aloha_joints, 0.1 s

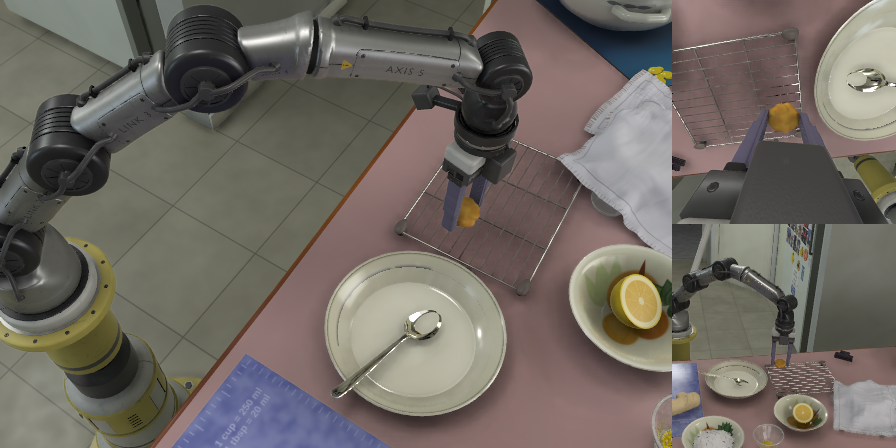R joints 26 42 6 55 0 77 52, 511 -253 979, -1 0 -100, -98 -21 1, 44. Camera 99 -599 1673, 30 49 -82, 84 -53 -1
[0.457, 0.738, 0.112, 0.953, -0.007, 1.341, 0.906, 0.55]

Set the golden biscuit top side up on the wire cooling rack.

[0.412, 0.905, 0.045, 0.761, 0.002, 1.432, 0.950, 0.52]
